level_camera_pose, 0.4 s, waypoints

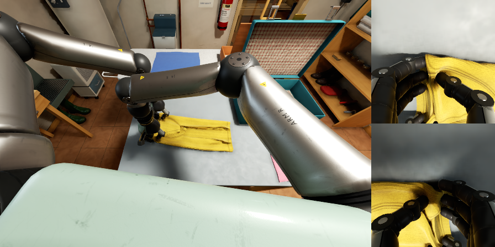R -154 561 270, 1 100 0, -99 1 12, 16, tips 0 -16 143, 23 16 146, 0 18 146, -23 17 146. L -140 561 387, 5 100 -1, 99 -5 -11, 12, tips 0 13 142, 23 -14 145, 0 -17 145, -23 -18 145. Base. Head 8 58. Camera 579, 0 85 53, 100 0 0
R462640318501600500401501512016t500500500i500500500m500500500r500500500 L465640347505600499599495489012t500500500i500500500m500500500r500500500 B500500500 E500500

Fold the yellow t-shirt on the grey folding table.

R462641318502600500401502512008t500506499i500495499m500496500r500497500 L465641346505600499599495489007t500497499i500502499m500502500r500503500
